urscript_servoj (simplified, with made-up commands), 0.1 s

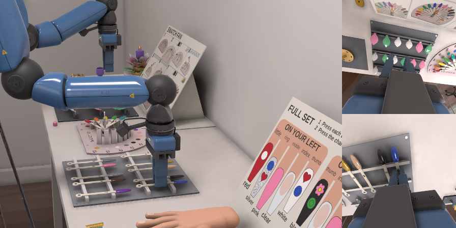R joints 20 9 84 0 -93 -20, 470 -357 23, 0 0 -100, 0 -100 0, 7. L joints 22 13 100 0 -112 -22, 472 375 134, 1 0 -100, 0 -100 0, 31. Torso joints 758. Base. Camera 148 -1572 594, 26 92 -31, 96 -27 1
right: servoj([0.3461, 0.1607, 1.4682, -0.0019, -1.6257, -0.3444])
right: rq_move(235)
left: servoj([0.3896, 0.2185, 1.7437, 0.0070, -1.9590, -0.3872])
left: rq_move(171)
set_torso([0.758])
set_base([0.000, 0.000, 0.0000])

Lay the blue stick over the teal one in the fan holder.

right: servoj([0.3458, 0.1604, 1.4691, -0.0019, -1.6266, -0.3442])
right: rq_move(255)
set_base([0.000, 0.000, 0.0001])
